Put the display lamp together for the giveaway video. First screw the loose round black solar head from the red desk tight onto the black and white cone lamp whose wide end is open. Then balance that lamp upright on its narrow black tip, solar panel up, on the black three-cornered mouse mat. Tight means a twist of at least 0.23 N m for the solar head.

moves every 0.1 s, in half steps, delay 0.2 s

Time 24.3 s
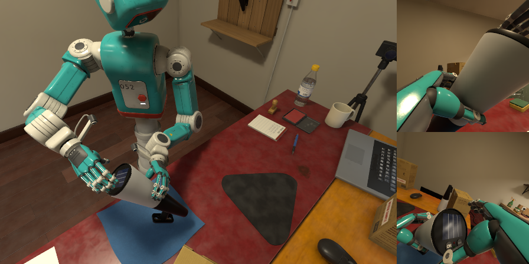C543 R455600322564577503547464419063t510481574i514582574m503583574r492583572l480580558e394599376 L470618323461531414430550550056t509505582i514438584m502441583r491441580l482441572e494632408

R511510504t500498499i500500501m500500501
Rt500502501i500498501 Lt500485502m501511498r500503500
Rt500507504i500496502m500499500
R500500504t500499499i500500499m501500500
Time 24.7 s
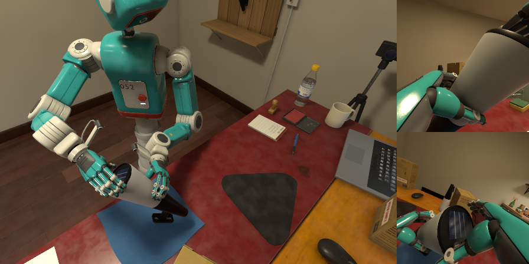C543 R457602322564577503547464419063t510481574i514582574m503583575r492583572l480580558e396600376 L470618323461531414430550550056t509505582i514438584m502441583r491441580l482441572e494632408

Ri500502499m500501500
Rm500501500
hold
Rt500502502i500495503m500495503r500495503l501496504
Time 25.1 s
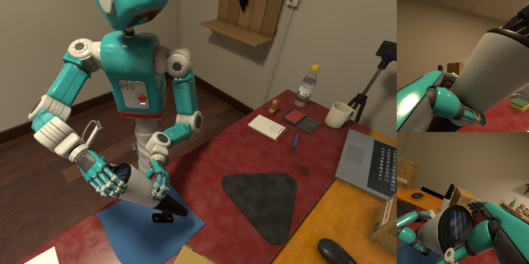C543 R457602323564577503547464419063t510480574i514583574m503583575r492583572l480580558e396600376 L470618323461531414430550550056t509505582i514438584m503441583r491441580l482441572e494632408

hold
Ri500495503m500495503r500495503l501496504
Rt500502501i500497502m500495503r500496503l500496504
Rt500502501i500497502m500496503r500496503l500496503 Lt501484502i499504500m501511499
Rt500503502i500497503m500496503r500496503l500496503
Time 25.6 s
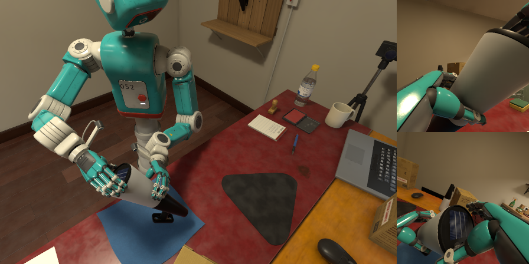C543 R457602323564577503547464419063t510483576i514577577m503578578r492578575l481576562e395600376 L470618323461531414430550550056t509505582i514438584m503441583r491441580l482441572e494632408

Rt500503502i500497503m500495503r500495503l500493505
Rt500503502i500494503m500494502r500495502l500496503
Rt500504502i500491503m500494501r500494502l500496503
Rm500499500r500495501l500497502
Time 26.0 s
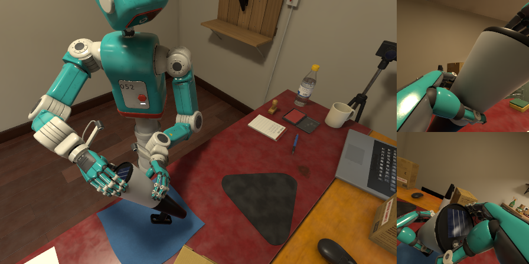C543 R457602323564577503547464419063t510486578i514573581m503571582r492572579l481569568e396600376 L470618323461531414430550550055t510505582i513439584m503441583r491441580l482441572e494632408

Rt500504501i500498501r500495500
Rt501510503i500497502m500498501
Rt500514503i500492502m500495501r500498500
Rt500512503r500497501
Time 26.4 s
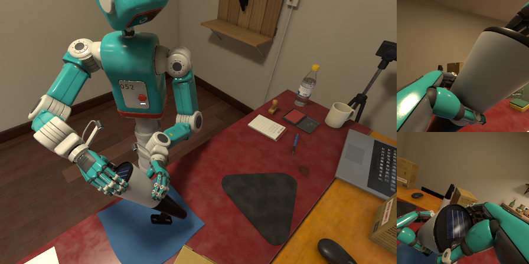C543 R457602323564577503547464419063t510488579i514572581m503571582r492567580l481566569e395600376 L470618323461531414430550550055t509505582i513439584m503441583r491441580l482441572e494632408

Rt500513503i499489503m500493501r500496501l500498501
hold
Rt499513503i499490503r501497500
hold
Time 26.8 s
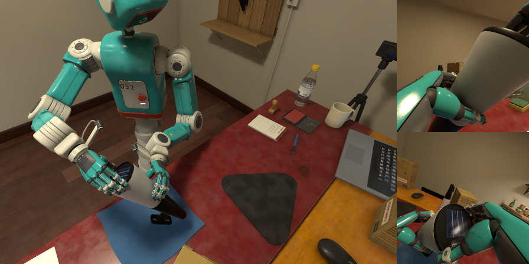C543 R457602323564577503547464419063t510488579i514570582m503569583r492566580l481564570e395600376 L470618323461531414430550550055t509505582i513439584m503441583r491441580l482441572e494632408

hold
R502502504506508499500t500521503i499489503m500494500r501497501 Lt501482502i501505501m500512498r500504501l500501500
R502502504513516499500t500522503i499488503m500493500r501496501 Lt501481502
R502502504518524501500 Lt502481502i501506501
R502502504522530501500i499487503m499491501 Li500506501r500502500l500501500
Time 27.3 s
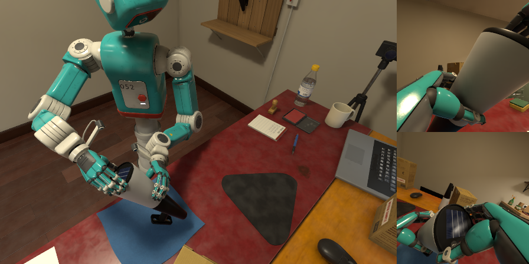C543 R457603323564577503542468415063t509489580i514571582m503570583r492567580l481564570e395600376 L470618323461531414430550550055t508504582i513439584m502441583r491442581l482442572e495632408

R500500504524532501500
R500500504524532501500 L499496503
R502500504524534501500t503519502i499486503m499489501
R501502502524534501500
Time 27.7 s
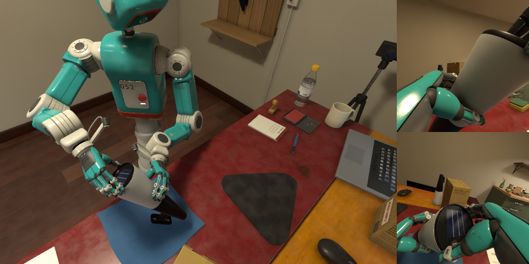C543 R457603323564577501519485403063t509490580i514571581m503571583r492568580l481564570e395599376 L470618323461532414430550550055t507504582i513439584m502441583r490441581l482443572e495632408

R499502503524532501500e520500496 Lt505481502r501502500l500501500
R500500504522532501500t500518502i499485504
R502500504522534501500
R502502504524534501500e513478490
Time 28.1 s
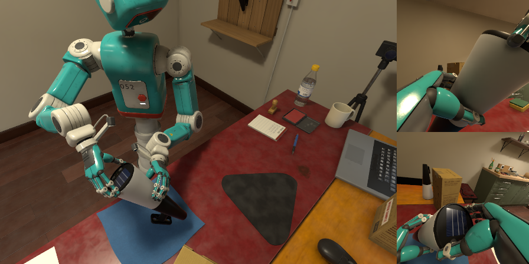C543 R457603323563577499496502400063t511491581i514571581m503571582r492568580l481564570e398598375 L470618323461532414430550550055t508505582i513439584m502441583r491441581l482444572e495632408

R502502504524532501500t498517502
R500502504524532501500
R501502506524532501500e516476491
R502502504524532501500
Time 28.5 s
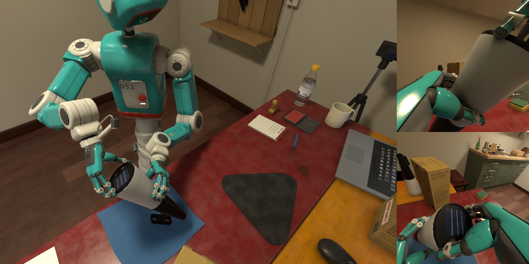C543 R457603323563578498473519406063t511490580i514571581m503571582r492567580l481564570e401594373 L470618323461531414430550550055t507505582i513439584m502441583r491441581l482444572e495632408

R502500504524532501500t497517502r501494501
R500502504524534501500 Lt506480502r500502500
R501502506524534501500
R501502506524532501500
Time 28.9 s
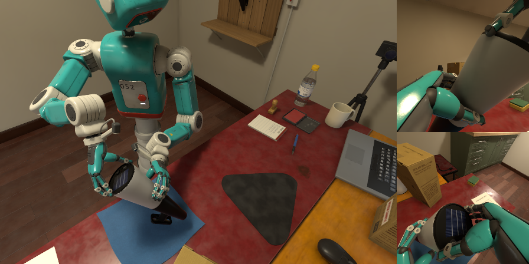C543 R457603323562578496452535420063t509490580i514571582m503570583r492567580l481564570e405590371 L470618323461531414430550550055t507505582i513439584m502442583r491441581l482443572e495632408

R501502506524532501500
R500502504524532501500t501516502i499486503r500494501e527474497 Lt507480502
R502502504522530499500
R501502506520528500500t505516503i498487503e525474498
